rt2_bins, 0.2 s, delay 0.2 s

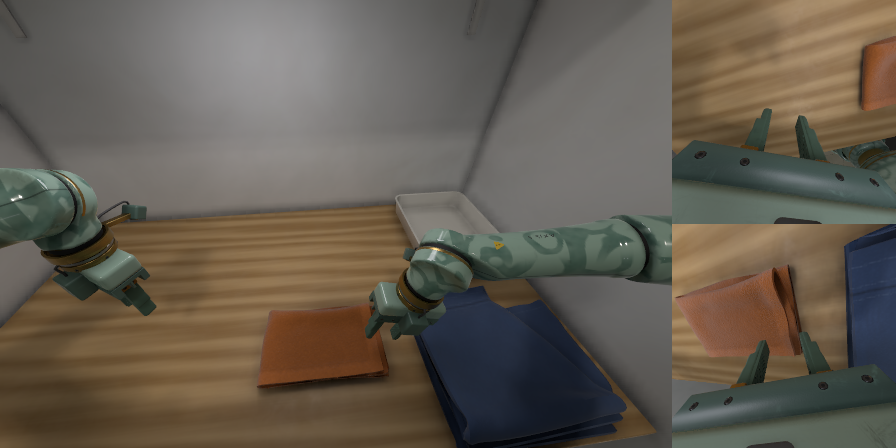R 403 -91 854, -2 29 -96, 9 -95 -29, 44. L 413 340 939, 0 -1 -100, -40 -92 1, 35. Base. Head 0 40. Camera 181 0 1311, 76 0 -65, 0 -100 0

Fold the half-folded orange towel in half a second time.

0 127 128 128 128 128 128 153 128 128 128 128 128 128 174 128 128 128 128 128
